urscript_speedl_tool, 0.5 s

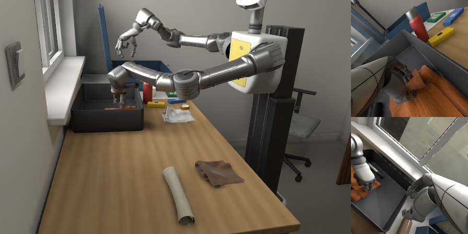R -258 268 1622, 0 100 0, -94 0 -33, 39, tips 14 23 134, 26 78 135, 7 78 135, -11 43 71. L -255 518 1407, -1 100 2, 19 2 -98, 27, tips 15 -29 134, 25 -72 135, 7 -72 135, -11 -43 71. Base. Camera 551, 2 36 93, 100 -5 0

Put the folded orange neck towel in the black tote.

speedl(in_tool([0.000, 0.000, 0.000, 0.00, 0.00, 0.00]), a=5) # right
rq_move(159) # right
set_thumb([0.000, 0.000, 0.000]) # right
set_index([0.000, 0.000, 0.000]) # right
set_middle([0.000, 0.000, 0.000]) # right
set_ring([0.000, 0.000, 0.000]) # right
speedl(in_tool([0.000, -0.012, 0.001, 0.00, 0.00, 0.00]), a=5) # left
rq_move(149) # left
set_thumb([-0.003, 0.014, 0.001]) # left
set_index([0.000, -0.008, 0.000]) # left
set_middle([0.000, -0.010, 0.000]) # left
set_ring([0.000, 0.000, 0.000]) # left
set_base([0.000, 0.000, 0.000])
